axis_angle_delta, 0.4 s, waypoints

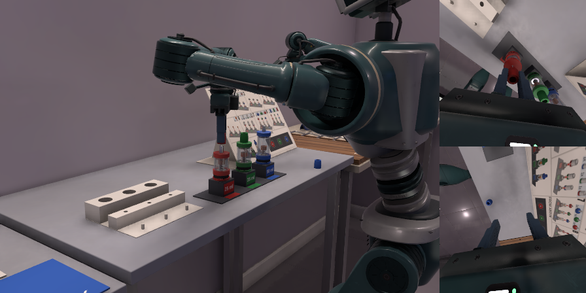R 420 -320 215, 0 0 -100, 100 0 0, 57. L 406 112 164, 0 0 -100, 50 -87 0, 21. Base. Camera -305 1053 406, 59 -78 -22, -79 -61 0

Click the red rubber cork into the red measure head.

right position: 0.0 0.0 0.0
left position: 0.0 0.0 -1.2; gripper: 0.0
base: 0.0 0.0 0.0
